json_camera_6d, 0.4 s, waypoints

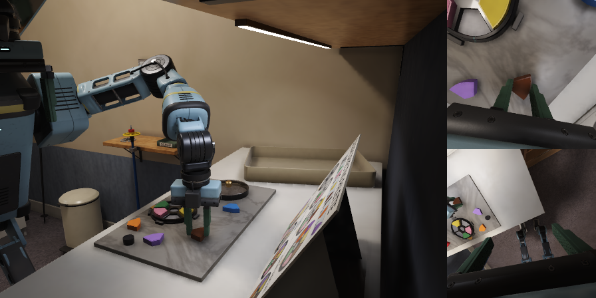R -340 -47 498, 1 96 26, -63 21 -75, 110. L -61 195 753, 2 97 26, 99 2 -14, 32. Base. Camera 1200, -1 -96 -26
{"right": {"position": [-0.340, -0.047, 0.498], "rotation": [0.775, 0.156, -0.613, -0.632, 0.212, -0.746], "gripper": 0.110}, "left": {"position": [-0.061, 0.195, 0.753], "rotation": [0.145, -0.259, 0.955, 0.989, 0.021, -0.145], "gripper": 0.032}, "base": [0.000, 0.000, 0.000]}

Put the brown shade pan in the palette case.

{"right": {"position": [-0.341, -0.047, 0.498], "rotation": [0.775, 0.156, -0.613, -0.632, 0.212, -0.746], "gripper": 0.110}, "left": {"position": [-0.086, 0.162, 0.776], "rotation": [0.556, -0.223, 0.801, 0.831, 0.128, -0.541], "gripper": 0.029}, "base": [0.000, 0.000, 0.000]}
